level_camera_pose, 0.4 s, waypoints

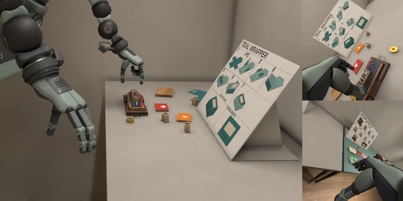R -136 286 630, 0 100 0, 86 0 -52, 81, tips 13 -10 103, 18 89 104, 3 90 105, -11 90 102. L -51 357 1302, 0 100 0, -99 -1 13, 38, tips 13 -3 105, 13 -71 105, 5 -36 62, -8 -34 55. Base. Camera 461, 1 31 95, 100 -4 0
R466571408500600500586500448081t500500500i500500500m500500500r500500500 L487589576500600500401499513038t500500500i500500500m500500500r500500500 B500500500

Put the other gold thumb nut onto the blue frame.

R466571407500600500586500448081 L487589550500600500403500524024t500492499i500508500m500500499
